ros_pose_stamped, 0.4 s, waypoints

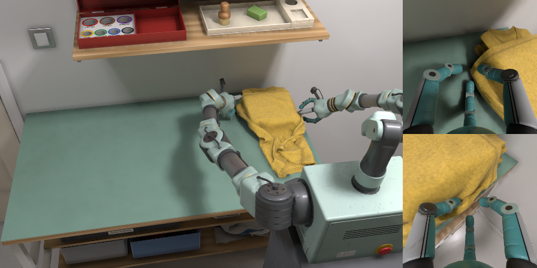R 724 -136 794, 51 55 -66, 44 -83 -35, 40, tips 0 -28 147, 24 14 147, -24 14 146. L 796 157 815, 58 -53 -62, -2 -77 64, 34, tips 0 25 147, 22 -13 146, -22 -13 147. Base. Camera -551 503 1993, 70 -11 -70, -14 -99 1
right_pose: {position: {x: 0.7245, y: -0.1364, z: 0.7938}, orientation: {x: -0.897, y: -0.155, z: -0.328, w: 0.252}}
right_gripper: {position: 0.0399}
right_thumb: {thumb_x: 0.0000, thumb_y: -0.0283, thumb_z: 0.1467}
right_index: {index_x: 0.0242, index_y: 0.0144, index_z: 0.1468}
right_middle: {middle_x: -0.0237, middle_y: 0.0136, middle_z: 0.1461}
left_pose: {position: {x: 0.7962, y: 0.1568, z: 0.8149}, orientation: {x: 0.896, y: 0.095, z: 0.290, w: 0.324}}
left_gripper: {position: 0.0341}
left_thumb: {thumb_x: 0.0000, thumb_y: 0.0247, thumb_z: 0.1466}
left_index: {index_x: 0.0215, index_y: -0.0126, index_z: 0.1463}
left_middle: {middle_x: -0.0221, middle_y: -0.0125, middle_z: 0.1466}
base: {forward: 0.0000, left: 0.0000, turn_left: 0.000}

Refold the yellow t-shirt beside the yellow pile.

right_pose: {position: {x: 0.7252, y: -0.1362, z: 0.7957}, orientation: {x: -0.892, y: -0.186, z: -0.337, w: 0.238}}
right_gripper: {position: 0.0320}
right_thumb: {thumb_x: 0.0000, thumb_y: -0.0244, thumb_z: 0.1473}
right_index: {index_x: 0.0192, index_y: 0.0114, index_z: 0.1468}
right_middle: {middle_x: -0.0207, middle_y: 0.0116, middle_z: 0.1471}
left_pose: {position: {x: 0.7963, y: 0.1568, z: 0.8148}, orientation: {x: 0.895, y: 0.095, z: 0.290, w: 0.324}}
left_gripper: {position: 0.0343}
left_thumb: {thumb_x: 0.0000, thumb_y: 0.0249, thumb_z: 0.1461}
left_index: {index_x: 0.0218, index_y: -0.0129, index_z: 0.1464}
left_middle: {middle_x: -0.0225, middle_y: -0.0122, middle_z: 0.1467}
